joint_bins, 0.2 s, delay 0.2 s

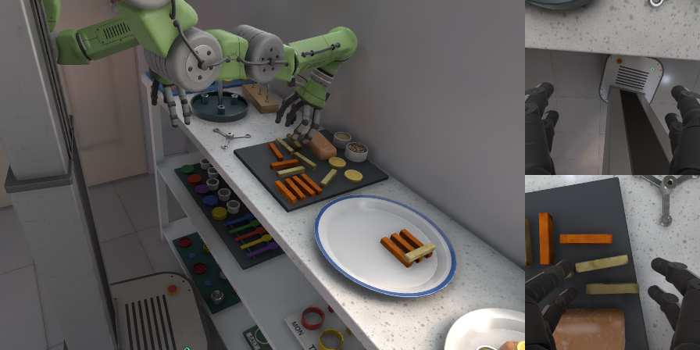R joints -23 29 40 22 128 149 53, 492 21 63, -41 0 -91, -1 100 0, 87, tips 18 -51 147, 18 52 147, -18 51 147, -18 -51 147. L joints -5 -62 34 138 125 141 -127, 184 189 70, 0 0 -100, 22 -98 0, 126, tips 18 74 147, 18 -74 147, -18 -74 147, -18 74 147. Torso joints 807. Base. Camera 30 -806 565, 35 74 -58, 93 -37 9

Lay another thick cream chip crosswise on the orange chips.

128 131 116 133 133 121 133 177 128 128 128 128 128 128 128 128 128 128 128 128 128 128 128 128 128 128 128 255 128 128 128 128 128 128 128 128 128 128 128 128 128 128 128 128
